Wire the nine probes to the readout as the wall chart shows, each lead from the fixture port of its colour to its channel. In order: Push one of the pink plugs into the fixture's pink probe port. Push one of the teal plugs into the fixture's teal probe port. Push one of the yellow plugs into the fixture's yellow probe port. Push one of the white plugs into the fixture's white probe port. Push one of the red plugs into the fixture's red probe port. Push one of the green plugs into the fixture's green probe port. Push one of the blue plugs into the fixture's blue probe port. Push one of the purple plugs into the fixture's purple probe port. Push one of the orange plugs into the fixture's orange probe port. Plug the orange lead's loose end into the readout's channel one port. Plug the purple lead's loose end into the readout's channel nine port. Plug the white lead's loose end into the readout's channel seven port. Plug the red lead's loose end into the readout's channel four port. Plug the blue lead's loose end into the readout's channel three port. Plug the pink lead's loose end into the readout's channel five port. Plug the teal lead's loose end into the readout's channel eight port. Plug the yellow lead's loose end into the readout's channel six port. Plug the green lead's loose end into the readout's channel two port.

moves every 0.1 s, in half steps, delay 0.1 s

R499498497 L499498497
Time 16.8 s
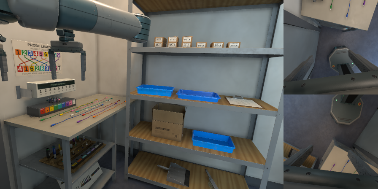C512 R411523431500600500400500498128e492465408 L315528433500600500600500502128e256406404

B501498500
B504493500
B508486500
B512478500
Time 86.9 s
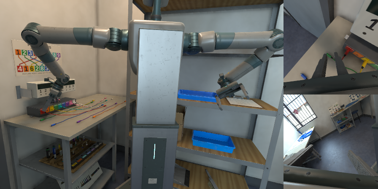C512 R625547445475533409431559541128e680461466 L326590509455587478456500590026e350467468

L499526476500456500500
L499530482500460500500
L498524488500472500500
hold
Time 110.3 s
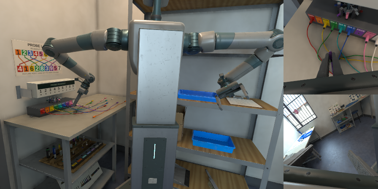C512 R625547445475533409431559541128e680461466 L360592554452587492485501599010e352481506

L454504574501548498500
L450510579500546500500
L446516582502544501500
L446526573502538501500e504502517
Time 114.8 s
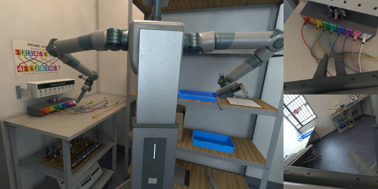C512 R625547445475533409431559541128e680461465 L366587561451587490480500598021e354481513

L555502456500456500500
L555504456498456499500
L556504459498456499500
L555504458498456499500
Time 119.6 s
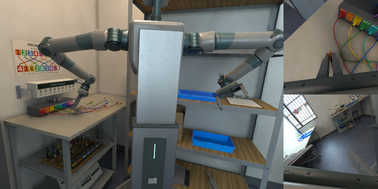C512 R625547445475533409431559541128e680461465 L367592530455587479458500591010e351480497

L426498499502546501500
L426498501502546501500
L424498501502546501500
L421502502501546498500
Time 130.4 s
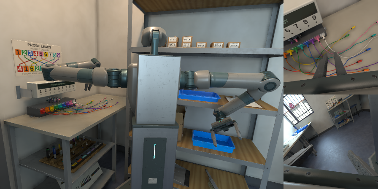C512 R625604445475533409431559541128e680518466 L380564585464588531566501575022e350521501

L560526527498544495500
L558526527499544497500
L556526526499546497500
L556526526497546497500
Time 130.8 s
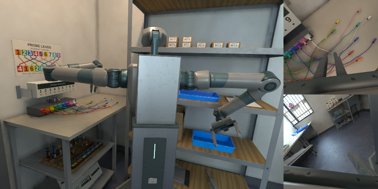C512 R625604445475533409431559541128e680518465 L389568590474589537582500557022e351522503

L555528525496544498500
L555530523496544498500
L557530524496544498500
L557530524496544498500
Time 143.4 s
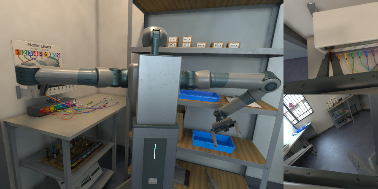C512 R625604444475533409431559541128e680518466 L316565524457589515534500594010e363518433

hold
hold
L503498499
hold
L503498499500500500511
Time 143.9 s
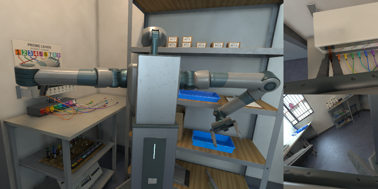C512 R625604445475533409431559541128e680518466 L316565524455588516534500594010e363519431

hold
L504494500
L512474497
L525456497
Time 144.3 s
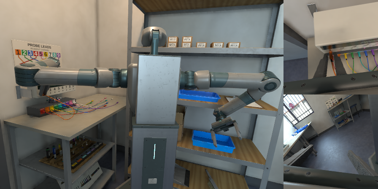C512 R625604445475533409431559541128e680518466 L316565524455588516534500594021e363519431

L549454516500504500500
L575466544500508500500e482500533
L589486572500516500500e473504554
L594500587500522500500e469506563
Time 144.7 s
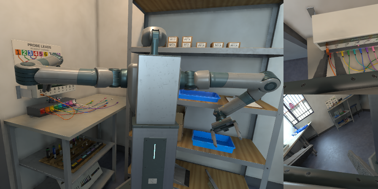C512 R625604444475533409431559541128e680518466 L324558527456588517536500593021e362518433

L594512592498526499500
L596514592500528500500
L596518592501530498500
L593520593501534498500
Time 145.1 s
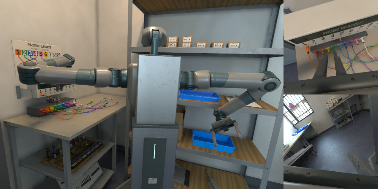C512 R625604445475533409431559541128e680518466 L338559541458588522547500588021e356518445

L592520595501536498500
L592522595500538500500
L594522596502538501500
L595524594502538501500
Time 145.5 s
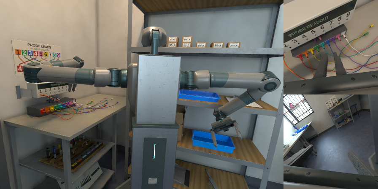C512 R625604445475533409431559541128e680518466 L357563560464588531566500575021e352519461

L593524593503540499500
L593526593501540498500
L593526593501540498500
L593526593502540501500
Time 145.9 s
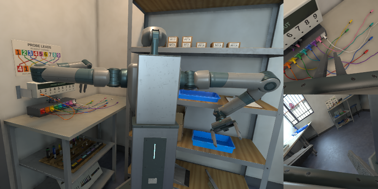C512 R625604445475533409431559541128e680518466 L371567575471588539580500559021e349521478

L593526593502542501500
L592528591502542501500
L592528591503540499500
L592530591503538499500e517516598
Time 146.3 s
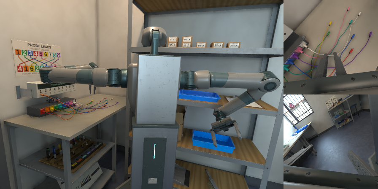C512 R625604445475533409431559541128e680518466 L389572594483588545594501535021e350525497

L592530591503538499500e522516596
L592528591503538499500
L590530590503536499500
L590534590503534499500
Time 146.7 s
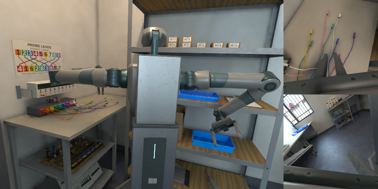C512 R625604445475533409431559541128e680518465 L406578611494587548599500512021e353528515

L588534589502532501500
L589536587502532501500
L589538587503530499500
L586542584503526499500
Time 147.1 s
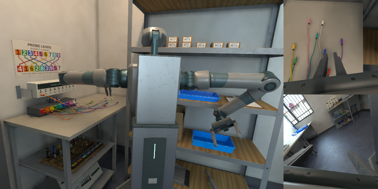C512 R625604445475533409431559541128e680518465 L421585627504587549600500491021e361533533

L578546578503520499500
L565550567502512501500
L540536543502506501500
hold
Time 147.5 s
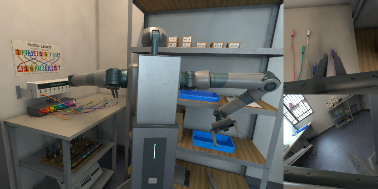C512 R625604445475533409431559541128e680518465 L436593642511587548597500478021e370538547

hold
L499498497
L499498497501500498500
hold
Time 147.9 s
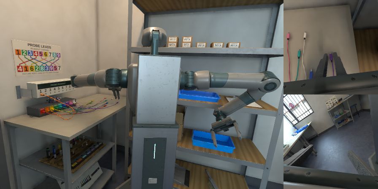C512 R625604445475533409431559541128e680518465 L438595645511587548597500477021e372540550

hold
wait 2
L497498497
hold
L497498497
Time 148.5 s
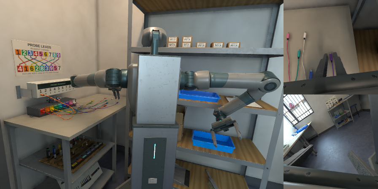C512 R625604445475533409431559541128e680518465 L438595645512587548597500477021e372540549

hold
hold
L499526497
L498552499502498501500
L498564499
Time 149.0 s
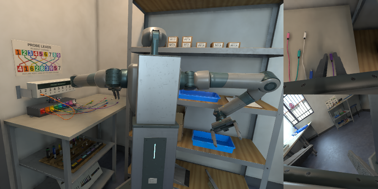C512 R625604445475533409431559541128e680518465 L438596644512587548597500477021e372540549

L498552499
L499532497
L499514497500500500500
hold
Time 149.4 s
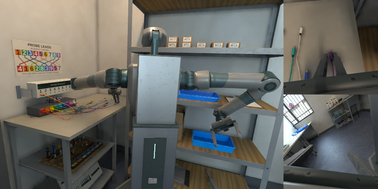C512 R625604445475533409431559541128e680518465 L437606645511586549597500477021e373545548

hold
L498498499500500500478
hold
hold
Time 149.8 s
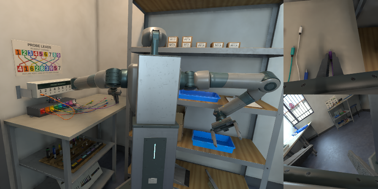C512 R625604445475533409431559541128e680518465 L437606645511587549597500477011e373545549

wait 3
L490468492500494500500
L478438484500486500500e486464492
L456412471500476500500
L437408458500466500500
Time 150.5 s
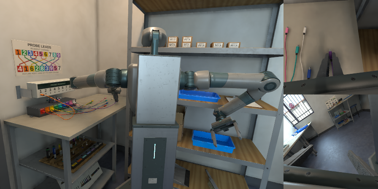C512 R625604445475533409431559541128e680518465 L435600643509586550598500482010e372543548

L421416450500460500500
L417426445498456499500
L416436447498456499500
L418444446497454501500
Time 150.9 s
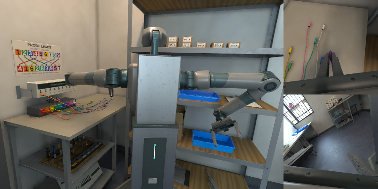C512 R625604445475533409431559541128e680518465 L422586634497586550600500507010e366535541

L418450448499454502500
L418454448499454502500
L418458448500454500500
L420460449500456500500
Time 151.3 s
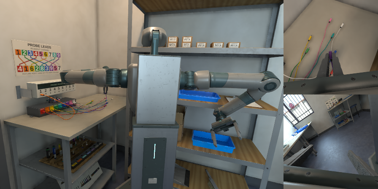C512 R625604445475533409431559541128e680518465 L408577625483586547594500534010e361531534

L419464451500456500500
L417466450499454502500
L415466449499454502500
L413466448500454500500
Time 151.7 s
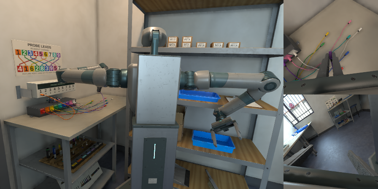C512 R625604445475533409431559541128e680518465 L393571616471586541581500558010e358528527

L411468448500454500500
L408472446500454500500
L401474446499456502500
L397478446499456502500
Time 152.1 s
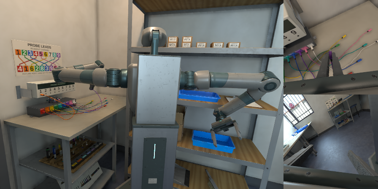C512 R625604445475533409431559541128e680518465 L379566608462586533564500576010e355526520

L391482450500458500500
L387490455500460500500
L394502468500468500500
L411512484499480502500
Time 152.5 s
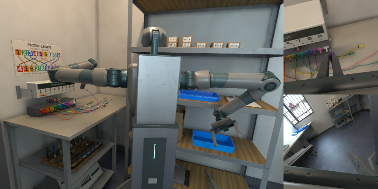C512 R625604445475533409431559541128e680518465 L358563599455587520540500592010e353525512

L444510494499490502500
L473506497
hold
L501498498
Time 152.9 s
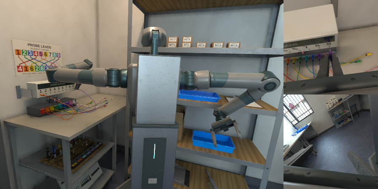C512 R625604445475533409431559541128e680518465 L348565598453587516534500594010e352525509

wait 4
L503498499
hold
hold
hold
L491498501501500498500
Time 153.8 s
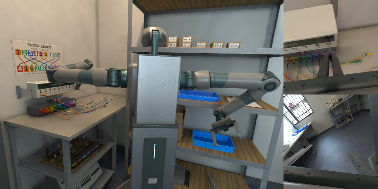C512 R625604445475533409431559541128e680518465 L349565598453587517534500594010e352525509

L482498506
L473498508502500496500
L470498509501500498500e498494499
L470498509e499494502
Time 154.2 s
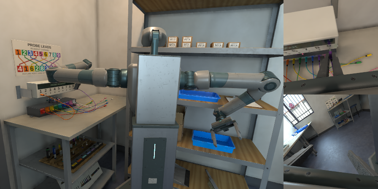C512 R625604445475533409431559541128e680518465 L346565599454587517534500594010e352525509

L468498508e499496502
L472500510e500500500
Le500500500
hold
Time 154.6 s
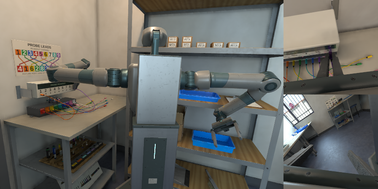C512 R625604445475533409430559541128e680518466 L344565600456588516534500594010e352524509

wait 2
L493498501
L503498499
L505498498
hold
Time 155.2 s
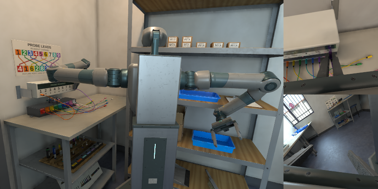C512 R625604445475533409431559541128e680518466 L344565600455588516534500594010e352524509

R501500498
hold
hold
L503498497500500500516
hold
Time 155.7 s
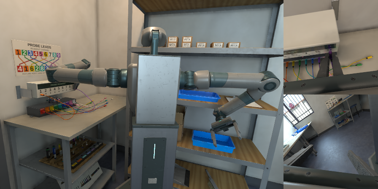C512 R625604445475533409431559541128e680518466 L344565600454587517534500594010e352524508

hold
hold
L506484496
L516462492
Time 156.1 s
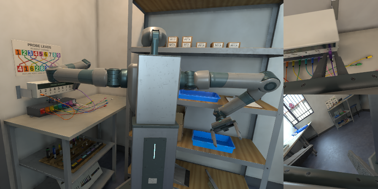C512 R625604445475533409431559541128e680518466 L344565599454587517534500594026e352524509

L535450504500502500500
L559458531500510500500
L576478562500518500500
L583502582500528500500
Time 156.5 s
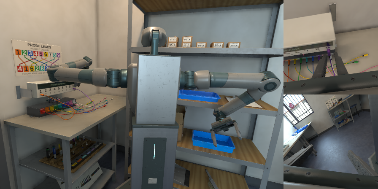C512 R625604445475533409431559541128e680518466 L350558601454587518535499593026e353523512

L582518593500534500500
L580526594500540500500
L578528593502542501500e526504563
L576530593502544501500
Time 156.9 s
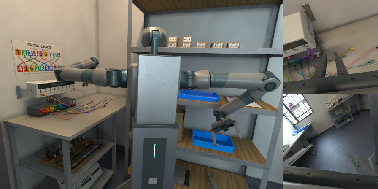C512 R625604445475533409431559541128e680518466 L364561617459587526553500585026e357524525

L570530590502544501500
L569532588502546501500
L567532584503546499500
L567532583503544499500
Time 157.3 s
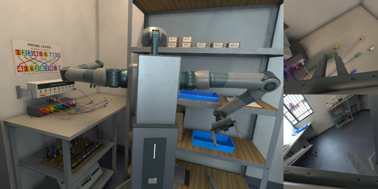C512 R625604445475533409431559541128e680518465 L377566634466587536573501568026e362526535

L565534582503544499500
L564536581502544501500
L565536584502544501500
L567538584502544501500
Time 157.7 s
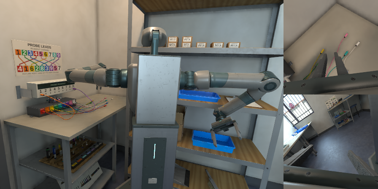C512 R625604445475533409431559541128e680518465 L388573649478587544589500545026e367529544

L568542585503544499500
L569546588503544499500
L570548590503542499500
L570552590502540501500
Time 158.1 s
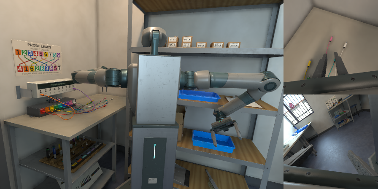C512 R625604445475533409431559541128e680518465 L400581665490587548598500520026e375532554

L567558584502534501500
L558562574504526502500
L540552554504518500500
L521532528
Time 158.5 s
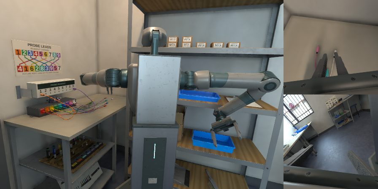C512 R625604445475533409431559541128e680518465 L411589679500587549600500500026e387537565

hold
hold
hold
hold
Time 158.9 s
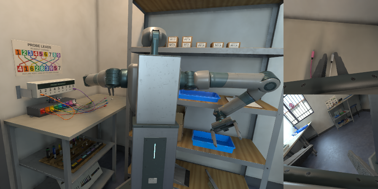C512 R625604445475533409431559541128e680518465 L415595684503586550600500494026e390539568

hold
hold
L496498498
hold
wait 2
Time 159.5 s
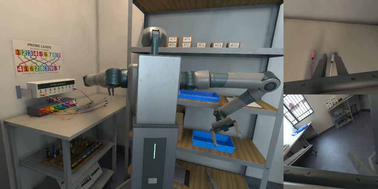C512 R625604445475533409431559541128e680518465 L415595684503586550600500494026e390539568

L500526496497500501500
L500552494
L502564494
L502554494
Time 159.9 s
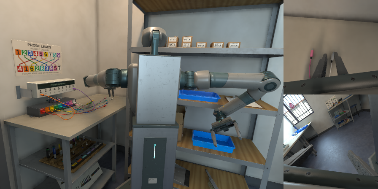C512 R625604445475533409431559541128e680518465 L415601684503587549600500494026e391541568

L502532496
hold
L499502497
hold
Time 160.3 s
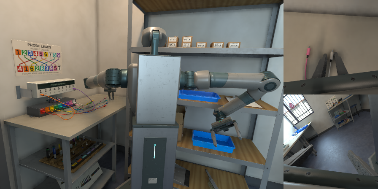C512 R625604445475533409431559541128e680518465 L415607683503587549600500494026e392544568

hold
L498498499500500500473
hold
hold
hold
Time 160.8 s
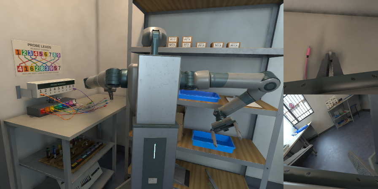C512 R625604445475533409431559541128e680518465 L415607683503587549600500494010e392544568

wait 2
L493470486501496498500
L485442470503492499500
L470420446503486499500
L459420426500480500500
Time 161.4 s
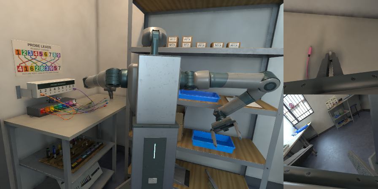C512 R625604445475533409431559541128e680518465 L414602682502587550600500496010e389542566

L450426412498474499500
L445434403496468498500
L440442399496466498500
L439446396496464498500
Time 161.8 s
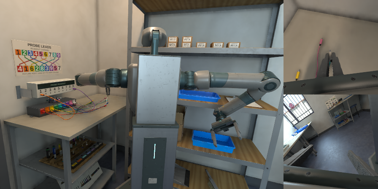C512 R625604445475533409431559541128e680518465 L406589668494586550599500511010e377537556

L436452393496462498500
L436454393496460498500
L435456392496458498500
L433458391496458498500
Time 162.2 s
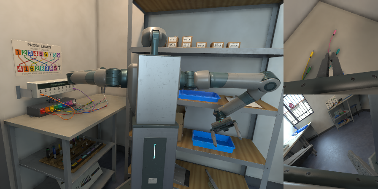C512 R625604445475533409431559541128e680518465 L397581652485587547595499530010e367532543

L434460390496456498500
L432462389496456498500
L432466389496456498500
L429466390496458498500
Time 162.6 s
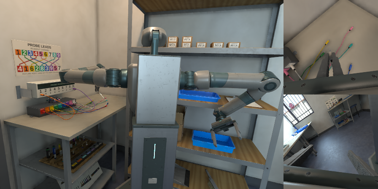C512 R625604445475533409431559541128e680518465 L384573630473588540582499557010e360529531

L429468390496458498500
L429470390496458498500
L427474389496460498500
L425476390496462498500
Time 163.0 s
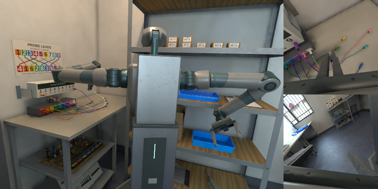C512 R625604445475533409431559541128e680518465 L372568611465588531565499576010e354526518

L422480391498464499500
L420482395498464499500
L417488402498468499500
L417494413498472499500
